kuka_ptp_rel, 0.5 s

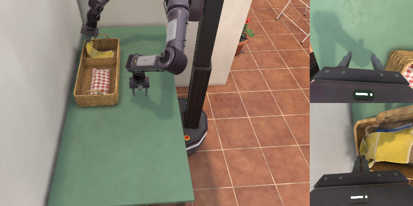R joints 77 5 -122 43 -39 -1 38, 677 -81 150, 38 6 -92, -91 -16 -39, 3. L joints -5 69 -41 112 -52 -36 25, 258 314 96, 0 0 -100, 99 14 0, 60. Torso joints 940. Base. Camera 79 1256 1149, 6 -64 -76, -100 -10 0

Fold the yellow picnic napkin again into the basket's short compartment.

R: PTP_REL {A1 -1.09, A2 1.35, A3 0.43, A4 2.54, A5 -1.89, A6 0.09, A7 0.30}
R: GRIP(4.9)
